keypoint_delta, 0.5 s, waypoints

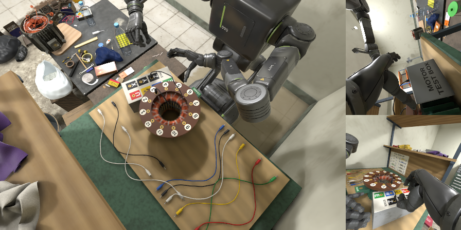R -126 584 545, 34 75 -57, -27 -50 -82, 15, tips 17 26 106, 17 67 107, 6 44 74, -10 40 66, -22 39 59. L -1 698 514, -84 32 -44, 50 11 -86, 96, tips 15 28 114, 21 -121 114, 4 -122 116, -12 -122 112, -28 -117 92. Base. Camera 832, -2 93 37, 100 2 0

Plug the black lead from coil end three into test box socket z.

R500500500501503503498498496t500500500i500500500m500500500r500500499l500500500 L499568473481475506501499518i500500500m500500500r500500500l500499499
